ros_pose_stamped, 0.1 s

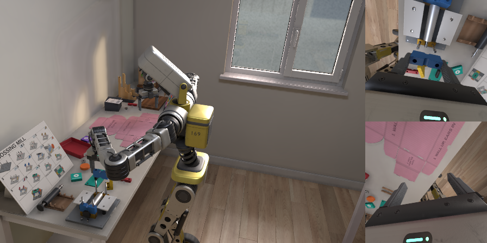R 330 -370 232, -1 0 -100, -71 -70 1, 104. L 339 280 161, 0 0 -100, 100 -1 0, 73. Base. Camera -282 1430 1072, 19 -88 -44, -97 -24 6
right_pose: {position: {x: 0.3298, y: -0.3696, z: 0.2315}, orientation: {x: 0.923, y: -0.385, z: -0.003, w: 0.002}}
right_gripper: {position: 0.1037}
left_pose: {position: {x: 0.3393, y: 0.2802, z: 0.1610}, orientation: {x: -0.710, y: -0.704, z: 0.000, w: 0.001}}
left_gripper: {position: 0.0732}
base: {forward: 0.0000, left: 0.0000, turn_left: 0.000}

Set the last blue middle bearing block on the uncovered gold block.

right_pose: {position: {x: 0.3299, y: -0.3697, z: 0.2314}, orientation: {x: 0.923, y: -0.385, z: -0.003, w: 0.002}}
left_pose: {position: {x: 0.3379, y: 0.2911, z: 0.1570}, orientation: {x: -0.707, y: -0.707, z: 0.000, w: 0.001}}
left_gripper: {position: 0.0622}
